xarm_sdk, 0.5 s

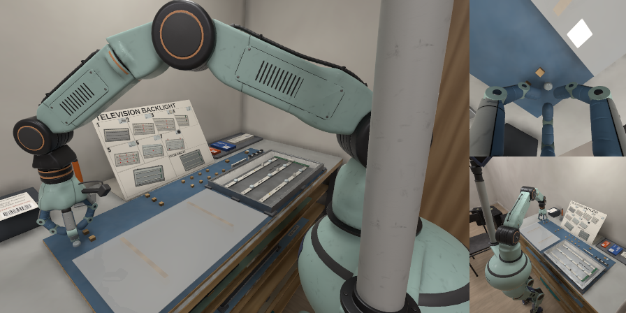R 511 364 43, 0 0 -100, -25 97 0, 21, tips 0 -19 132, 16 9 133, -16 9 132. Base. Camera -83 498 440, 58 -73 -37, -78 -62 1
arm.set_servo_cartesian([510.7, 364.1, 43.5, -179.9, 0.2, -165.4])
arm.set_gripper_position(127)
arm.move_thumb(0.0, -18.7, 132.4)
arm.move_index(16.5, 9.0, 132.8)
arm.move_middle(-15.9, 9.3, 132.4)
base.move(0.0, 0.0, 0.0)

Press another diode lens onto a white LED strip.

arm.set_servo_cartesian([510.9, 364.8, 31.2, -180.0, 0.3, -165.4])
arm.set_gripper_position(126)
arm.move_thumb(0.0, -18.1, 132.4)
arm.move_index(16.2, 8.8, 132.8)
arm.move_middle(-15.2, 8.6, 132.4)
base.move(0.0, -0.2, 0.0)
